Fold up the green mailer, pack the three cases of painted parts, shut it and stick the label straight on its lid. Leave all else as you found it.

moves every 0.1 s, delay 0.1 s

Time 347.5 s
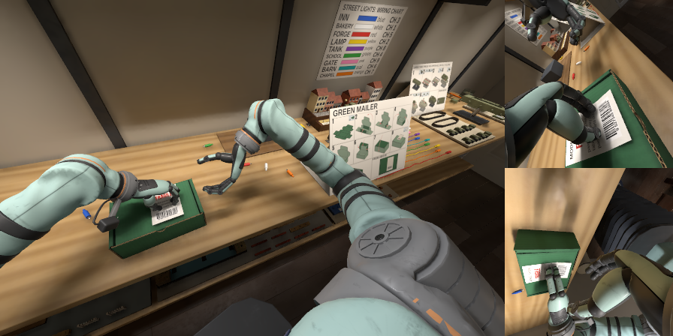C546 R485585326405528489528573438060t512503605i518576606m503575606e578591326 L456611316502600504425505434026t506479604i517441605m504441606e400581239 E465539

R510490506t500489498 L504506487500517500500t509521500
Ri500504499 L503506488500516500500t510516500
R498499499501500500500 L502506490500515499500t510511500
Rt500499500 L501506492500510499500t509507500
R499498498500500500500 L500507495501504499500t509503500
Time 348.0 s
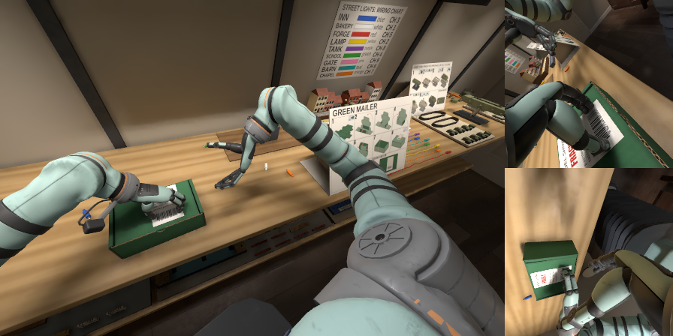C546 R489582329406533495528573437081t512490603i518589604m503589606e583583328 L459611312502600503409503459050t510497604i517434605m504434606e401580240 E465539

L499506497t509500500
L497506499500500498500t504493501i500505499m500503499
R499499499 L495506504t503480499i500512498m500506498
L493506510t503469496i500517496m500509497
L492506514i500513497m500507498
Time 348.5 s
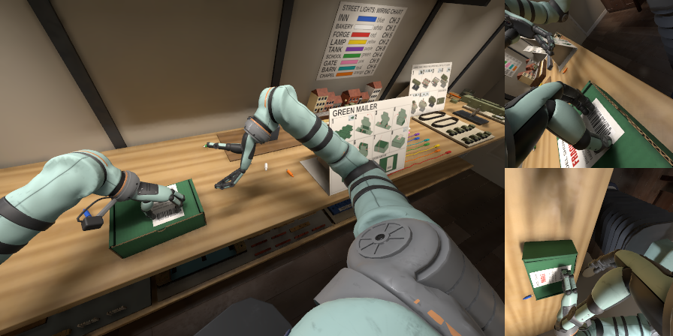C546 R489582329406533495528572437081t513489603i518589604m503589606e583583329 L458611314501600503408502461042t516494604i517442604m504438604e402580242 E465539

L492506517t496496501i500489502m500495502
L491504519t495509502
L491503518t493519504m500491503
L490504516t492519502i500491501m500494501
L489505516t491519501i500498500m500496500
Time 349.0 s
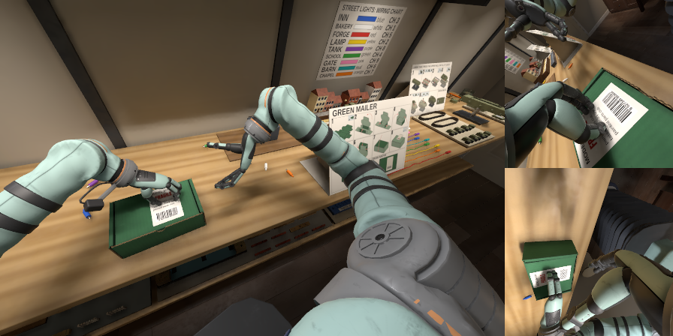C546 R489582329406532495528572437081t513489603i518589604m503589606e583584329 L453611323503600503408504461031t517478604i518435606m504435606e405579246 E465539

L488506517t490518501m500499500
L488506516t490516500m500501500
L490507512t490513500i500501500
L494508506t490511499
Lt489508499
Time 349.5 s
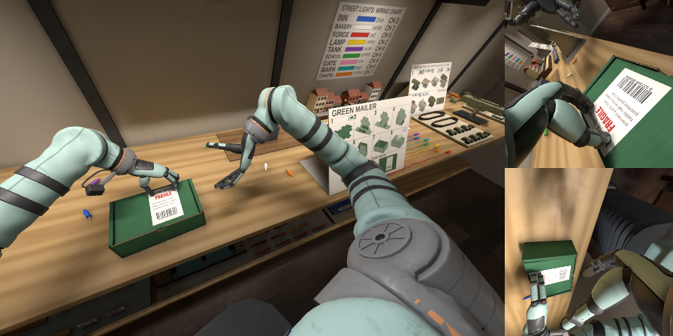C546 R489582329406532495528572437081t513489603i518589604m503589606e582584329 L449610330503600503408503460045t515491605i518434605m504433606e409576252 E465539

Lt489507499
Lt489505499
Lt489504499
Lt489503499
L495502499t489502499
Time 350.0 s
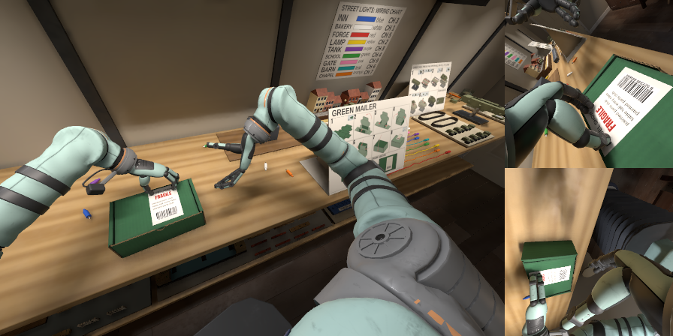C546 R488582329406532495528572437081t513489603i518589604m503589606e582584329 L449610331502600503408503460046t514492605i518434606m504434606e410576253 E465539

L492490496t489501499
L489478490t494509498i500492500m500492500
L485473482t504510500i500486500m500486500
L477475475t508513500i500481499m500482499
L468478470t509512499i500486499m500483499
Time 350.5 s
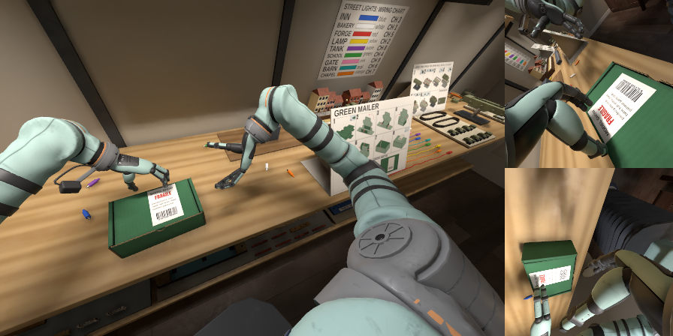C546 R489581328406533495528572437081t513489603i518589604m503589606e584583328 L442601323503600504408504460069t507503604i518421606m504422606e403572245 E465539

L463480468t506508499
L461481468i500495499m500494500
L461481467
L461481467
L471485474
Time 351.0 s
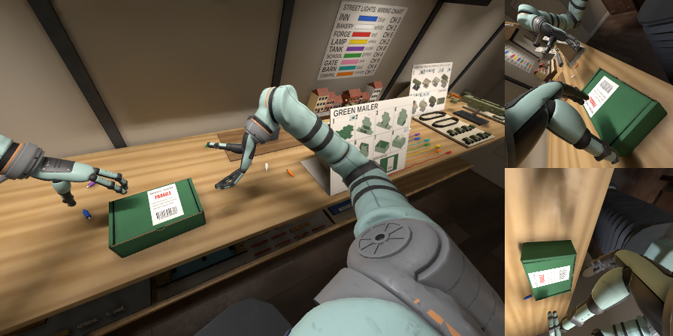C546 R489582329406533495528572437081t513489603i518589604m503589606e584583328 L422591306503600505408505460080t513511603i518411604m504410605e390567228 E465539

L487492486
L497498496
hold
hold
hold
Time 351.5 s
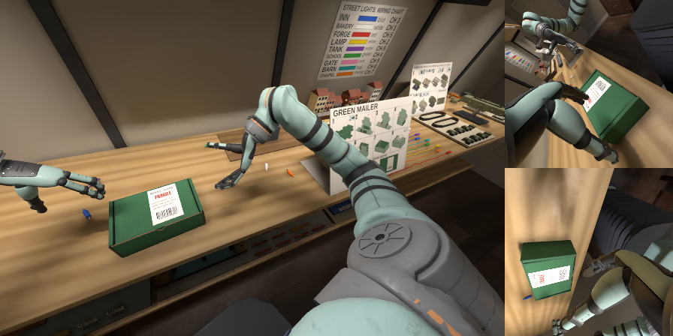C546 R489582329406533495528572437081t513489603i518589604m503589606e584583328 L418589303503600504408504461080t513511603i518411604m504410605e388566225 E465539

L500498498
hold
hold
hold
hold
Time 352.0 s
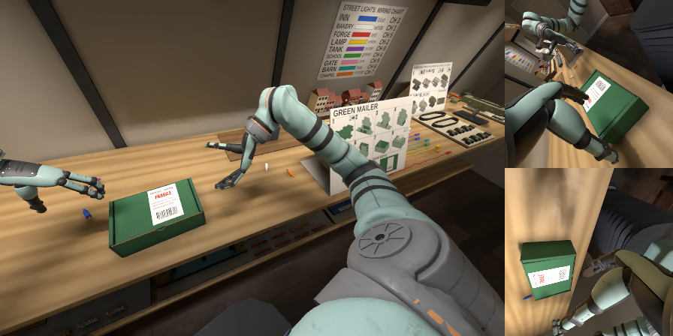C546 R489582329406533495528572437081t513489603i518589604m503589606e584583328 L418589303503600504408504461080t513511603i518411604m504410605e388565225 E465539

hold
hold
hold
hold
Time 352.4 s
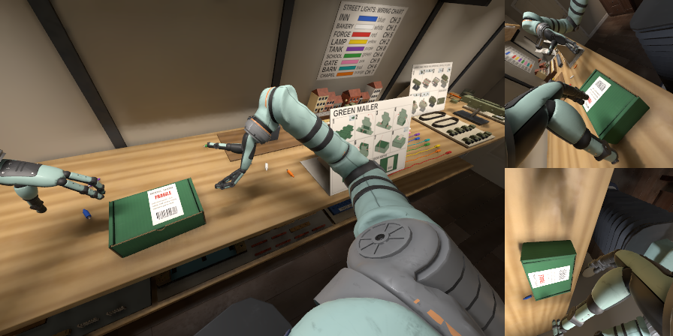C546 R489582329406533495528572437081t513489603i518589604m503589606e584583328 L418589303503600504408504461080t513511603i518411604m504410605e388565225 E465539

hold
hold
hold
hold
hold
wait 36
done
